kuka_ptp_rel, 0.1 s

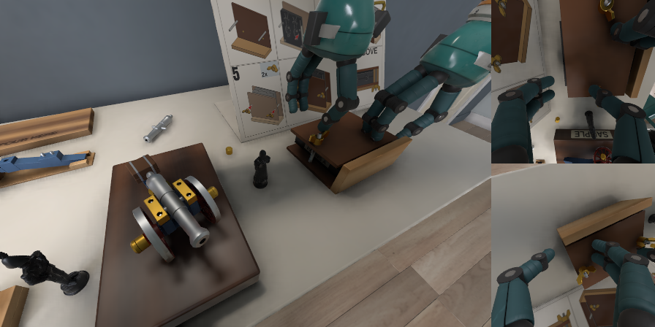R joints 67 47 -57 82 91 -84 -72, 490 -152 53, -12 27 -95, -42 86 30, 56, tips 0 -37 145, 12 36 146, -12 36 147. L joints 91 25 -81 77 -92 81 -73, 476 -17 75, 1 0 -100, -80 -60 -1, 52, tips 0 33 145, 12 -36 147, -12 -36 147. Torso joints 486. Base. Head 15 45. Camera 185 21 226, 68 18 -71, 26 -97 0

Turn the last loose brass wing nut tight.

R: GRIP(41.1)
L: PTP_REL {A1 0.03, A2 0.11, A3 -0.04, A4 1.20, A5 -0.12, A6 0.00, A7 1.11}
L: GRIP(55.7)
L: SET_thumb({thumb_x 0.0, thumb_y 1.2, thumb_z -0.1})
